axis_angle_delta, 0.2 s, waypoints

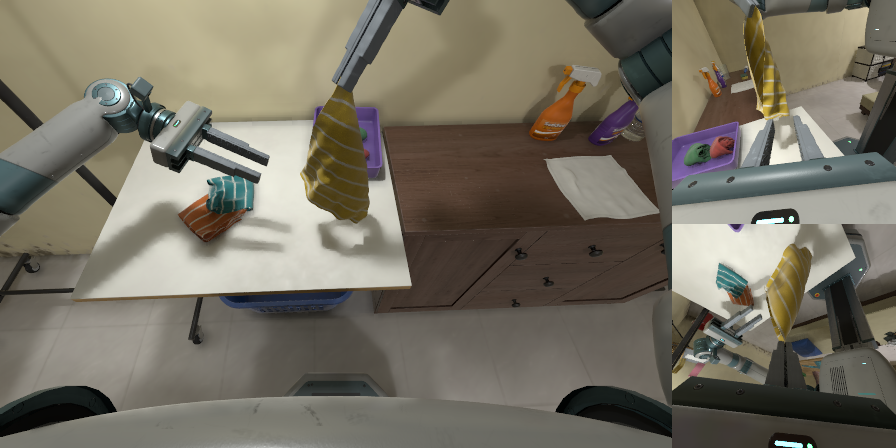R 528 -12 1211, -44 51 -74, -76 -65 0, 2. L 531 150 1034, -21 -91 -36, -97 22 -1, 36. Base. Head 0 56. Camera 127 1 1444, 56 0 -83, 0 -100 0

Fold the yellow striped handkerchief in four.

right position: -0.9 0.0 0.0; rotation: -0.02 0.03 1.00 2.0; gripper: 0.0
left position: 0.1 -0.6 0.0; rotation: 0.07 0.01 -1.00 6.0
base: 0.0 0.0 0.0
head: 0.1 -0.2
